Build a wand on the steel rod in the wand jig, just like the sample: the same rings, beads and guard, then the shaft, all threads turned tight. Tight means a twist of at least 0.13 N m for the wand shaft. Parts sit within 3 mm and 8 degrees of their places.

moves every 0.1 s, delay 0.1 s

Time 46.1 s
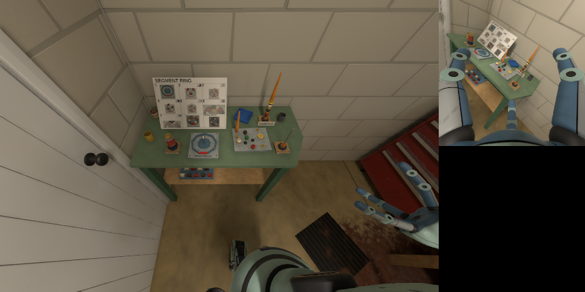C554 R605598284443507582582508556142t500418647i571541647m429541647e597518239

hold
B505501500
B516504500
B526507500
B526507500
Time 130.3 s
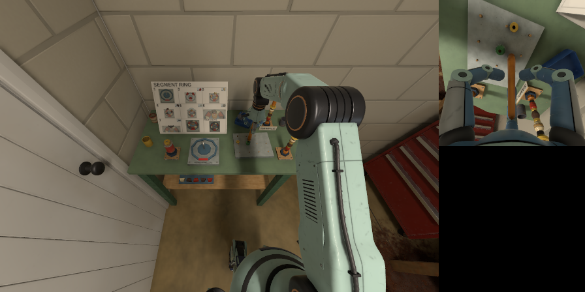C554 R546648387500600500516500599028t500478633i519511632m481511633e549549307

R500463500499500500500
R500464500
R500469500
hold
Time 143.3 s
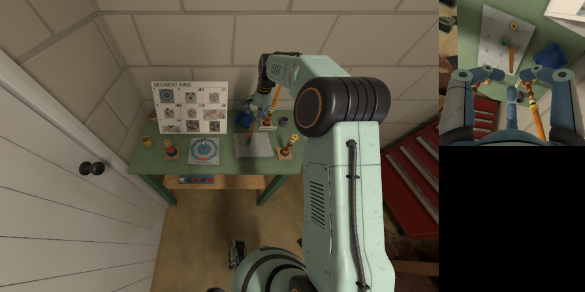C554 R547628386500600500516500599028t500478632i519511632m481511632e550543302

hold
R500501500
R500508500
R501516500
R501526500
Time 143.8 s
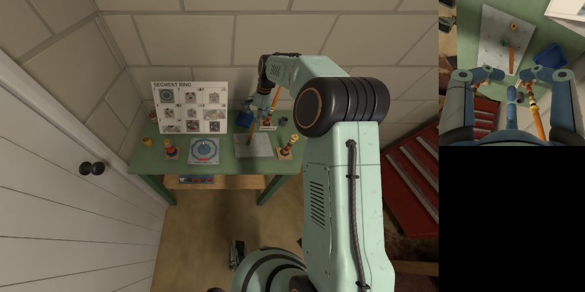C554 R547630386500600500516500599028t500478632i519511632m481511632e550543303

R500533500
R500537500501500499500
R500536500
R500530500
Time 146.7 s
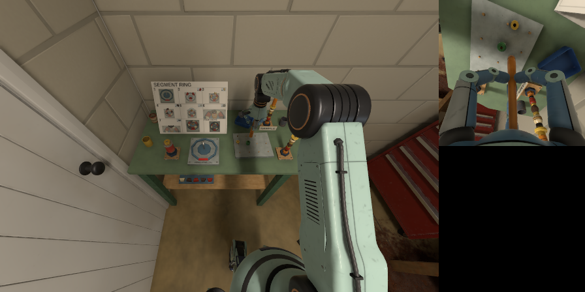C554 R547646387501600500516499599009t500487632i511507632m489506632e549548306

R500517500
R500512500
R500507500
hold
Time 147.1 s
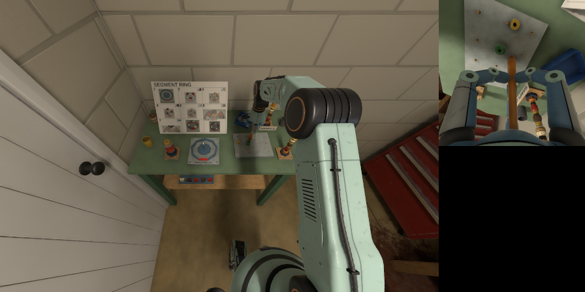C554 R548653387501600500516499599009t500487632i511507632m489506632e549552308

Ri492495494
Ri492495495
hold
Rt500503499i496498498m504498498
Rt500501500i499500500m501500500
R500501500t500498500i502501500m498501500
Rt500495500i504502500m496502500
Rt500491500i507504500m492504500
Rt500492500i507504500m493504500
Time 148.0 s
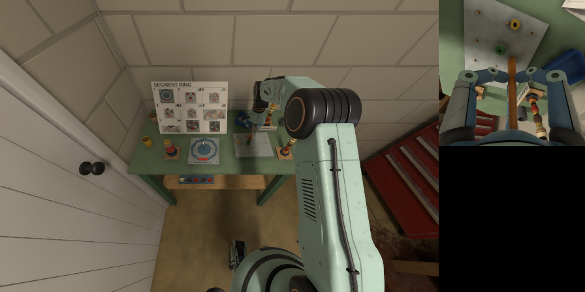C554 R548653387501600501516499599013t500485632i513508632m488507632e549552308

Rt500495500i504503500
hold
R500496500i500500501m499500501
R500491500
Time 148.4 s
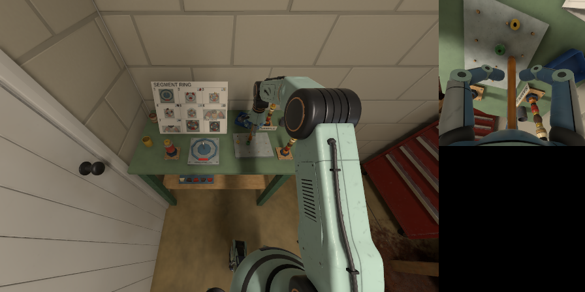C554 R548653387501600500516499599028t500478632i519511632m481511632e549552308

R500482500
R500473500
R500466500
R500464500499500501500
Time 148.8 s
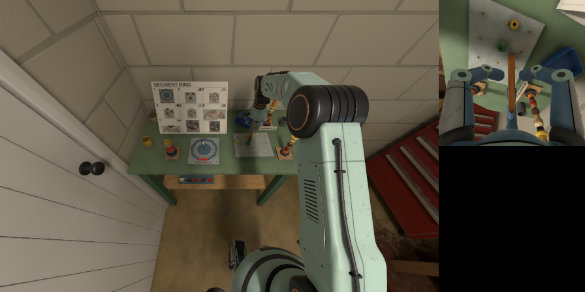C554 R548646387501600501516499599028t500477632i519511633m480511633e550548306

R500464500
R500464500
R500475500
R500493500
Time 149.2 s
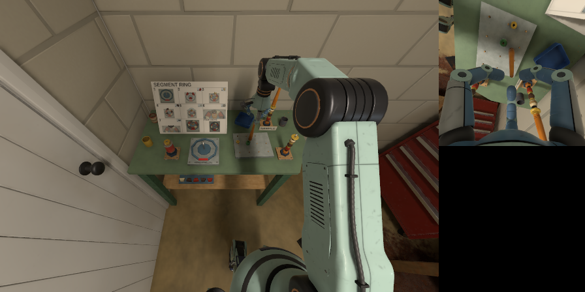C554 R548630386500600500516500599028t500478632i519511633m480511633e550543303

R500504501
hold
hold
hold
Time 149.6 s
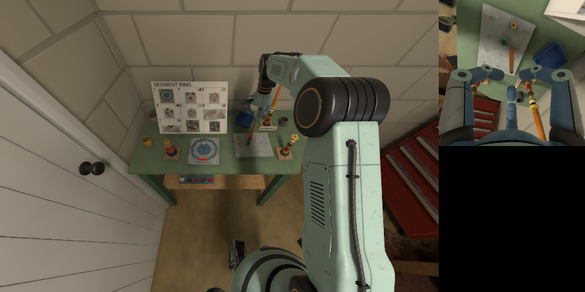C554 R548628387500600500516500599028t500478632i519511633m480511633e550543303

R500508500
R500517500
R501527500
R501533500
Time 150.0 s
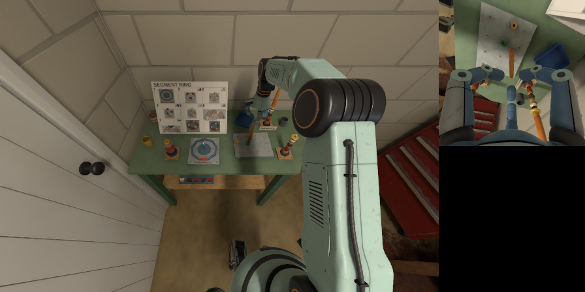C554 R548633387500600500516500599028t500478632i519511633m480511633e550544303

R500536500
R500538499
R500529500
R500520500
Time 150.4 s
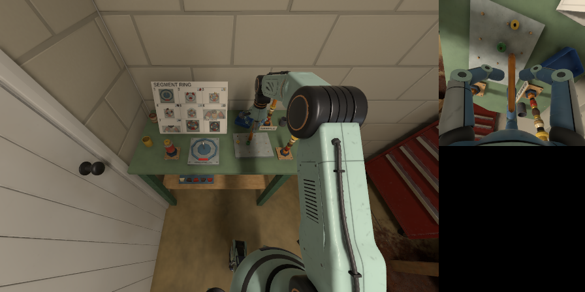C554 R548649386500600499516501599028t500478632i519511633m480511633e550550307

R500509500
hold
hold
Rt500505501i495497500m505498500
R500500500
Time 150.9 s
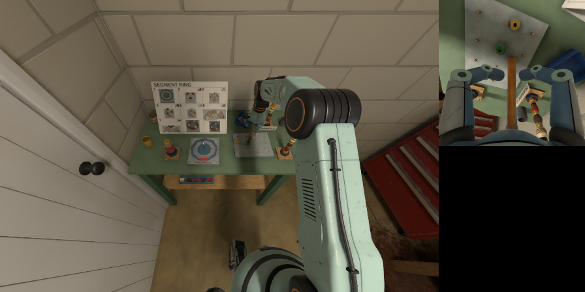C554 R548653387500600500516500599028t500478632i519511633m480511633e550552308

Rm505498500
Rt500504500i495497500m505497500
Rt500504500i495497500m505497500
Rt500504500i495497500m505497500
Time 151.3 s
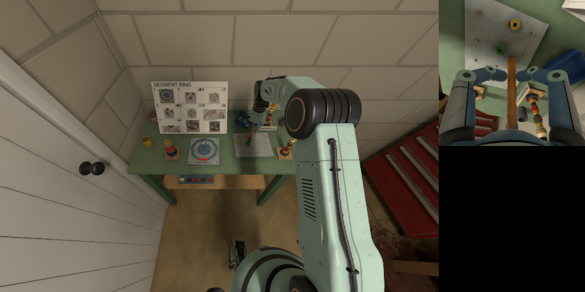C554 R548653387500600500516500599017t500483633i514508633m486508633e550552308

Rt500505499i495497499m505497499
Rt500502498i497498497m503498497
Rt500505496i493496494m507496494
Rt500508494i488493490m511493490
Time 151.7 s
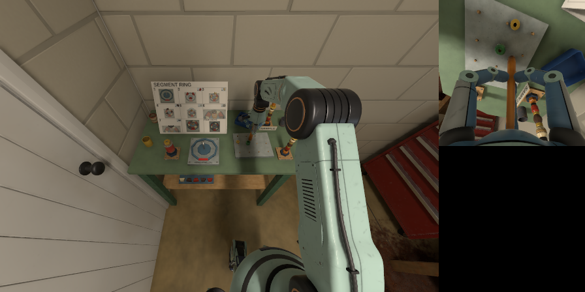C554 R548653387500600500516500599010t500486633i511506634m489506634e550552308

R500499500t500509494i488493490m512493490
R500493500
R500486500
R500479500
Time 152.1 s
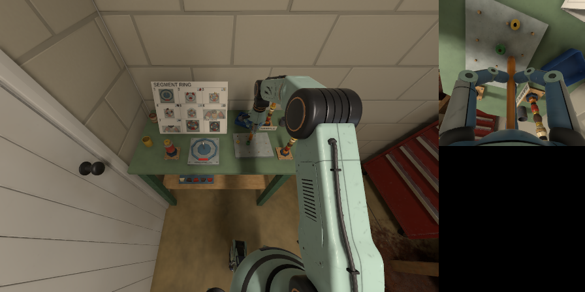C554 R548652387500600500516500599009t500486632i510506632m489506632e550551308

R500477499
R499492499
R499510499
R499519500
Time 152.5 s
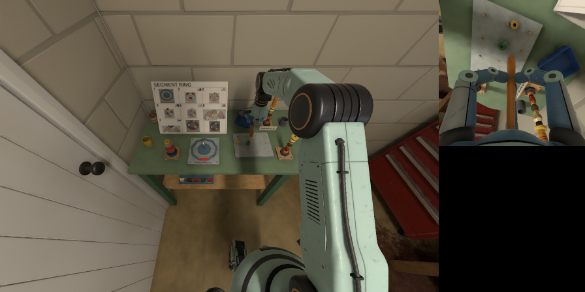C554 R548645387500600500516500599009t500486632i510506632m489506632e550548306

R500519500
R500515500
R500510500
hold
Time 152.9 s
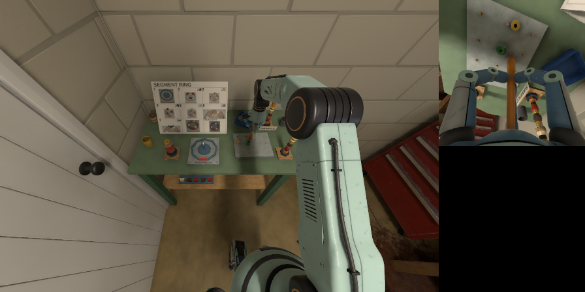C554 R548652386500600500516500599009t500486632i510506632m489506632e550552308

R500501500
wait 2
Rt500504498i494496496m506497496
Rt500500499i499500500m501500500
Rt500498500i502501500m498501500
Rt500496500i504502500m496502500
Rt500492500i509505500m492505500
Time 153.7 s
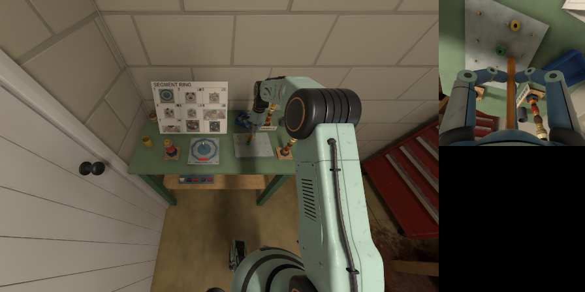C554 R548653386500600500516500599012t500485632i511507633m488507632e550552308

Rt500492500i509505500
Rt500496500i506503500
Ri502501500m498501500
R500497500
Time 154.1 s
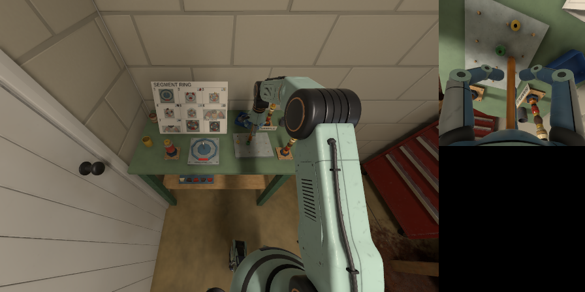C554 R548653386500600500516500599028t500477632i519511632m481511632e550552308

R500491500
R500481500
R500472500
R500466500
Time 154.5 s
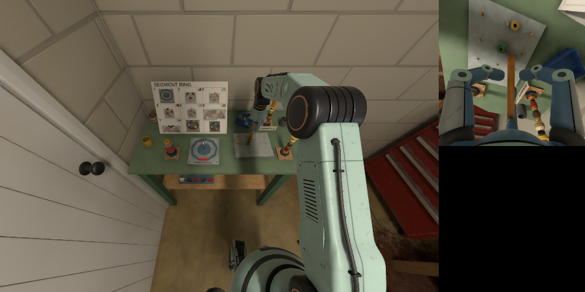C554 R548648386500600500516500599028t500478632i519511632m481511632e550550307

R500464500
R500464499
R500464499
R500476499500500500500
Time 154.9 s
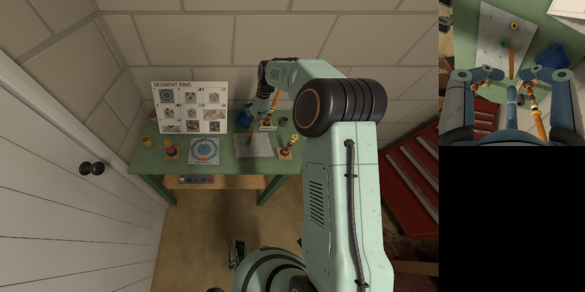C554 R548631386500600500516500599028t500478632i519511632m481511632e550544303

R501494499
R501503500
R500504500
hold
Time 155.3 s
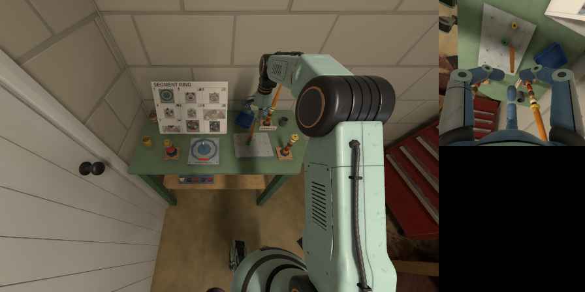C554 R548628386500600500516500599028t500478632i519511632m481511632e550542302

R500500500
hold
R500504500
R500511500
R500521501
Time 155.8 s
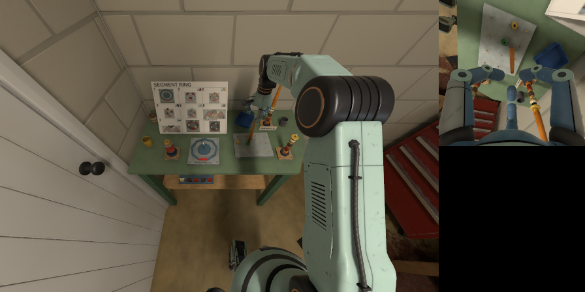C554 R548629386500600500516500599028t500478632i519511632m481511632e550542302

R500530501
R500536500
R500538500
R500534500
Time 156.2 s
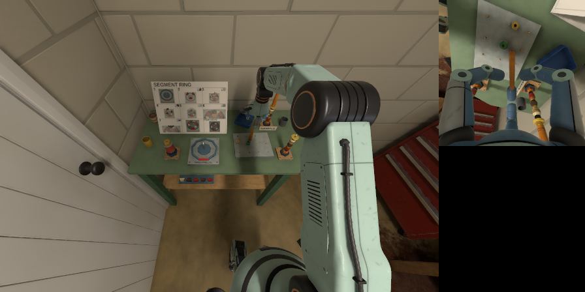C554 R548641386500600500516500599028t500478632i519511632m481511632e550547305

R500523500
R500514500
R500506500
hold
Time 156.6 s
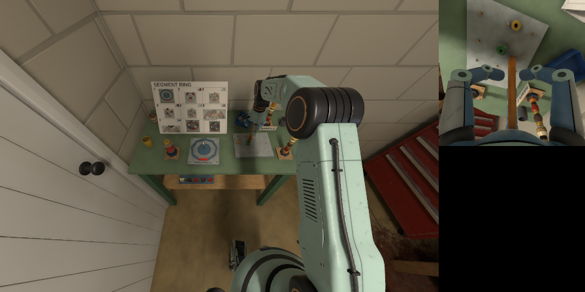C554 R548652386500600500516500599028t500478632i519511632m481511632e550551308

hold
hold
Rt500505500i496498500m504498500
hold
Rt500505500i496498500m504498500
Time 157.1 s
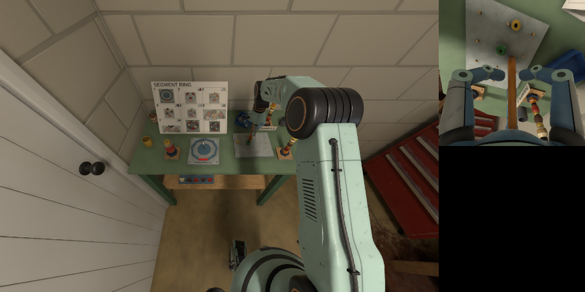C554 R548653386500600500516500599022t500481632i517510632m483510632e550551308

Rt500504500i496497500m504498500
Ri496497500m504498500
Rt500503500i496497500m504498500
Rt500504500i496498500m504497500
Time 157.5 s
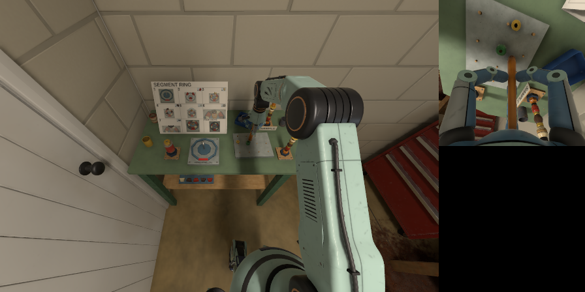C554 R548653386500600500516500599014t500485632i513507633m487508633e550551308

Rt500504500i496498500m504497500
Rt500499500i499500500m500499500
Rt500502498i495497496m505497496
Rt500506495i490494492m509495492
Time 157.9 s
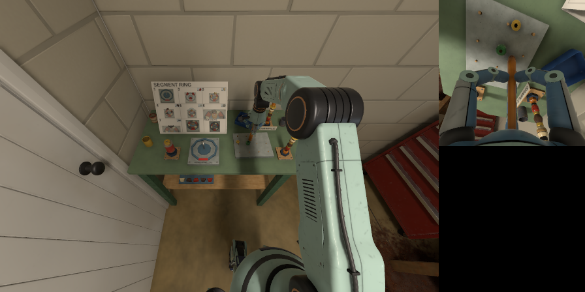C554 R548653386500600500516500599011t500486633i511507633m488506633e550551308

Rt500509494i488493490m512493490
R500496500m511494491
R500489500
R500482500
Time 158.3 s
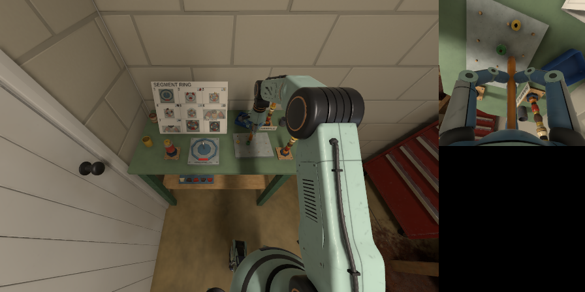C554 R548651386500600500516500599009t500487632i511506632m489506632e550550307

R500476500
R500483501
R500502502
R500516502
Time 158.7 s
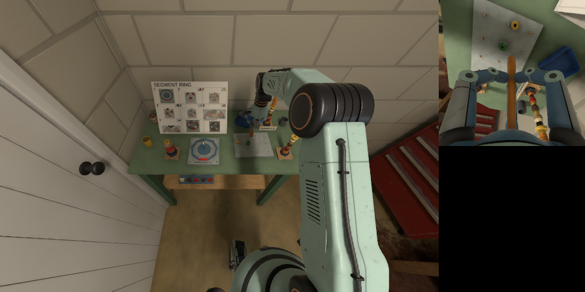C554 R548644386500600500516500599009t500487632i511506632m489506632e550548306

R500520501
R500517500
R500512499
R500507500
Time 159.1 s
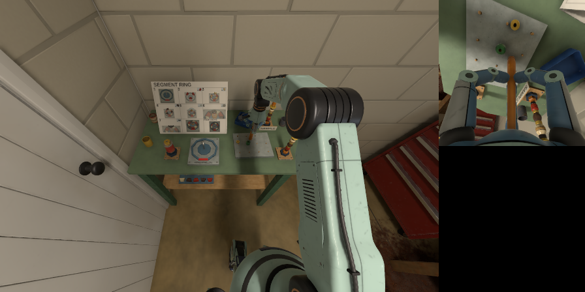C554 R548652386500600500516500599009t500487632i511506632m489506632e550551308

R500503500
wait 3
Rt500504497i494496496m506497496
Rt500500501i499500500m501500500
Rt500498500i502501500m498501500
Rt500496500i504502500m496502500
Rt500492500i508504500m492504500
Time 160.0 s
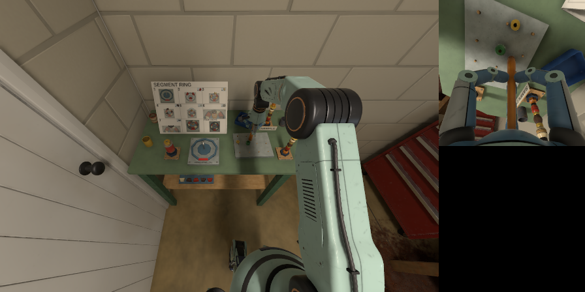C554 R548653386500600500516500599012t500485632i512507632m488507632e550552308

Rt500492500i508505500m492505500
Rt500495500i505503500m495503500
Rt500499500
R500497500m500500501
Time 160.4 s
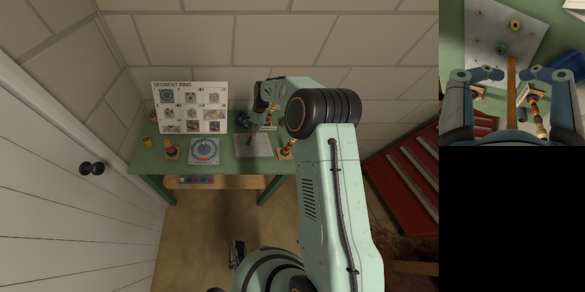C554 R548653386500600500516500599028t500477632i519511632m481511632e550552308

R500491500
R500482500
R500472500
R500466500
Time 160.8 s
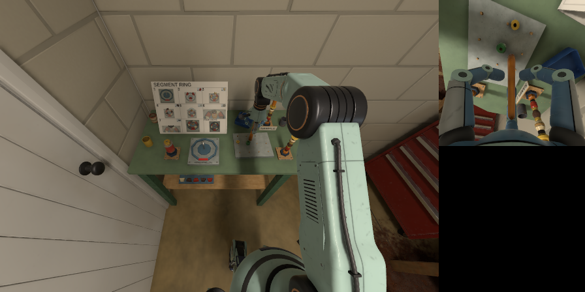C554 R548647386500600500516500599028t500478632i519511632m481511633e550550307

R500464500
R500464500
R500465500
R500476500
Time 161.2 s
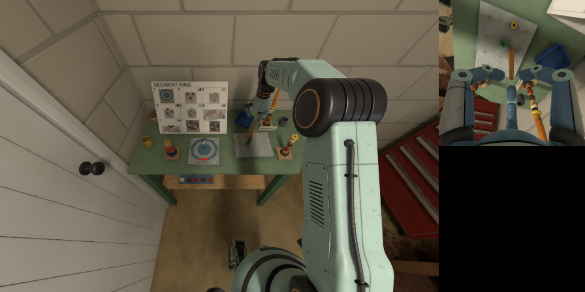C554 R548631386500600501516499599028t500478632i519511632m481511633e550544303

R500493500
R500503500
R500504500
hold
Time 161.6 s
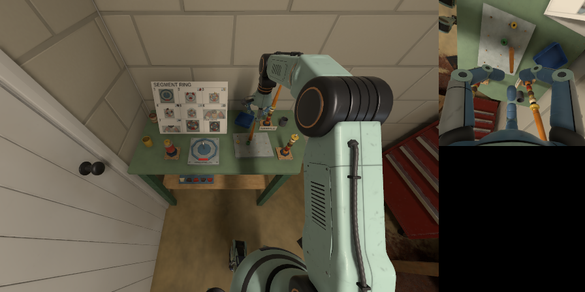C554 R548628386500600500516500599028t500478632i519511632m481511633e550543302

hold
hold
R500507500
R500516500
R501526500
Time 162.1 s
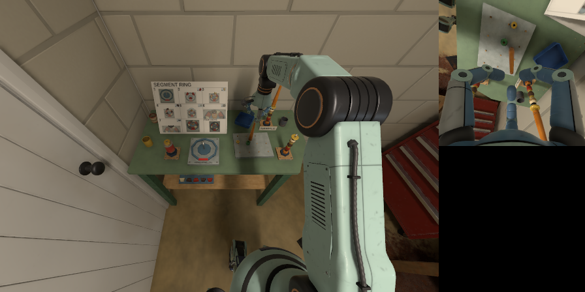C554 R548630386500600500516500599028t500478632i519511632m481511633e550543303

R501534501
R500538501
R500537500
R500529500
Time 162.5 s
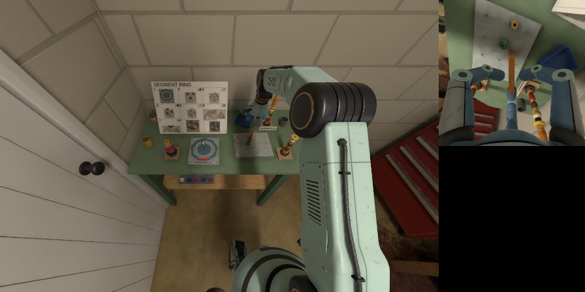C554 R548644386500600500516500599028t500478632i519511632m481511633e550548306

R500519500
R500510500
hold
hold
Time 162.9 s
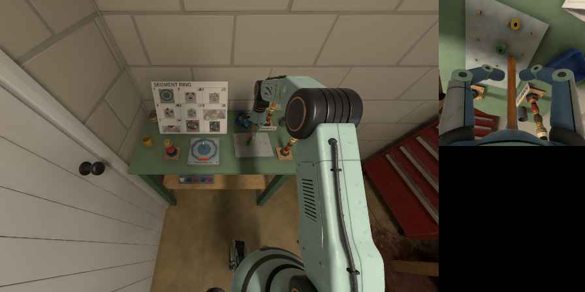C554 R548653386500600500516500599028t500478632i519511632m481511633e550552308

hold
Rt500505501i496498501m505498500
hold
Ri496498500m505497499
Rt500504500i495497500m505497500
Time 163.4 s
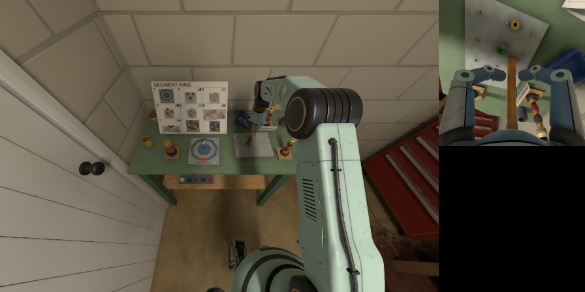C554 R548653386500600500516500599022t500482633i517510633m484510633e550552308

Rt500504500i495497500m504497500
Rt500504500m504498500
Rt500505500i495497500m505497500
Rt500501498i497498498m502499498
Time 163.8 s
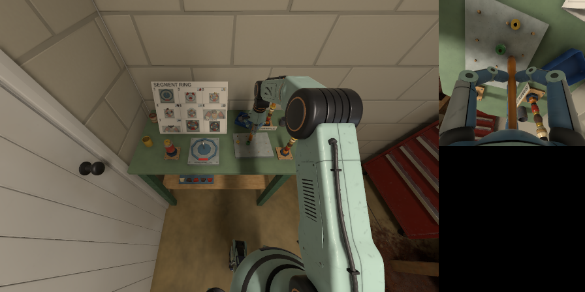C554 R548653386500600500516500599011t500486633i512507633m489507633e550552308

Rt500504496i493496494m507496495
Rt500508493i489493490m511494490
R500496500t500509494i488493490m512493490
R500489500
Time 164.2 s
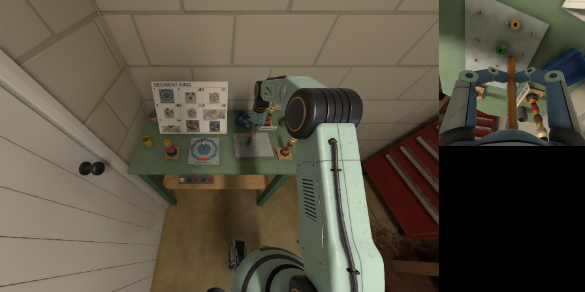C554 R548653386500600500516500599009t500487632i511506632m490506632e550552308

R500482500m511493491
R500476500
R500483500
R499503500
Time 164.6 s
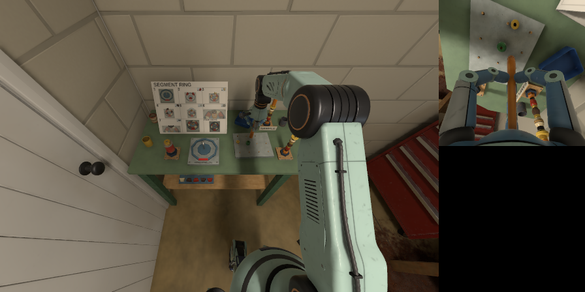C554 R548645386500600500516500599009t500487632i511506632m490506632e550548306

R499516501
R500520501
R500517500
R500511500
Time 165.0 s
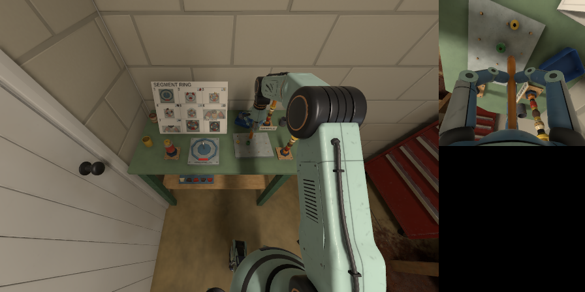C554 R548650387500600500516500599009t500487632i511506632m490506632e550551308

R500507500
hold
hold
Rt500506496i491495494m509495494
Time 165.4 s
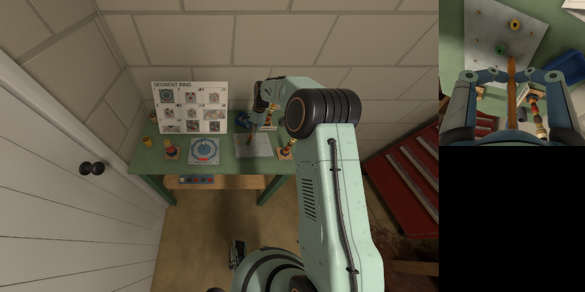C554 R548653387500600500516500599009t500487632i511506632m490506632e550552308

R500501500t500502499i497498498m503498498
Rt500499500i501500500m499500500
Rt500497500i503502500m497502500
Rt500495500i504503500m495503500
Rt500491501i508505500m491505500
Rt500494500m493504500
Ri504502500m496503500
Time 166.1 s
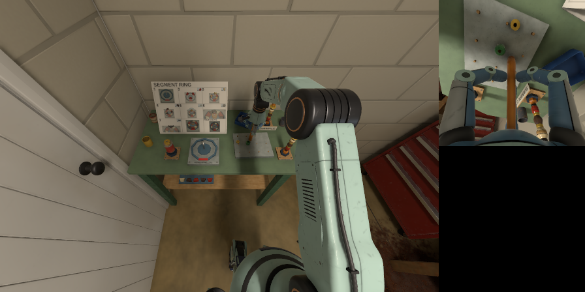C554 R548654386500600500516500599020t500481632i515509632m485508632e550552308

hold
hold
R500499500
R500493500
R500486500
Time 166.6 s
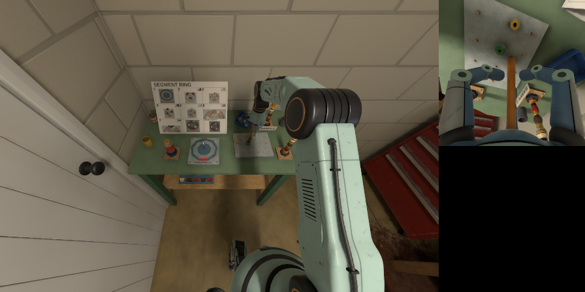C554 R548653386500600500516500599028t500478632i519511632m481511632e550552308

R500477500
R500470500
R500464500
R500464499
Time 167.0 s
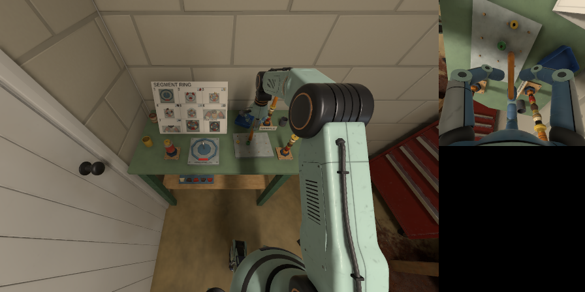C554 R548642387500600500516500599028t500478632i519511632m481511632e550548306

R500464500
R499468500
hold
R500499500
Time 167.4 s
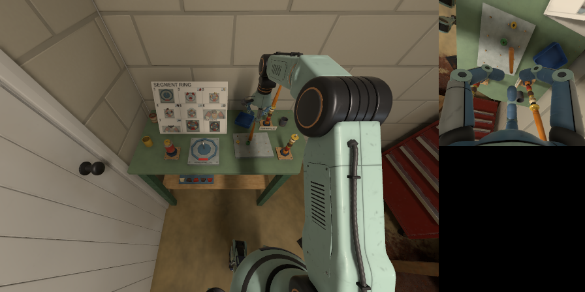C554 R548627387500600501516499599028t500478632i519511632m481511632e550543302

R500504500
R500502500
hold
hold
R500508500
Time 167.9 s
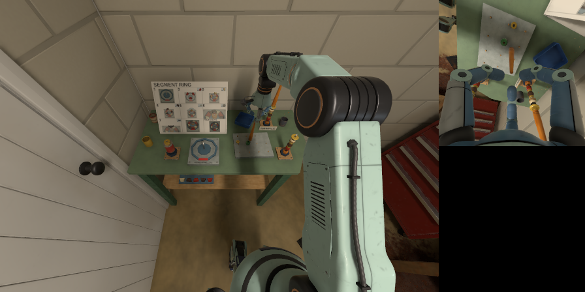C554 R548628386500600500516500599028t500478632i519511632m481511632e550543302

R501516500
R501526500
R500533500
R500538500
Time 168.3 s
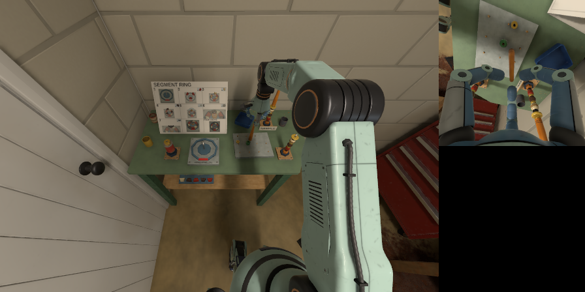C554 R548637386500600500516500599028t500478632i519511632m481511632e550545304

R501536500
R500529500
R500521500
R500509500
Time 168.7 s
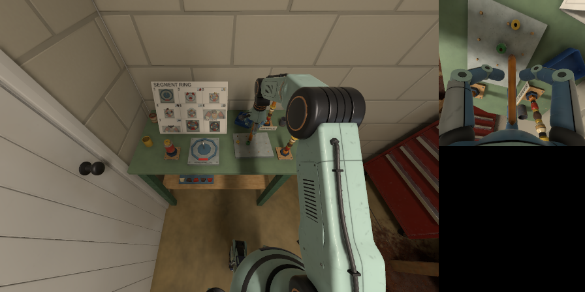C554 R548652386500600500516500599028t500478632i519511632m481511632e550551308

R500503500
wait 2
Rt500505500i496498500m504498500
hold
Rt500505500i496498500
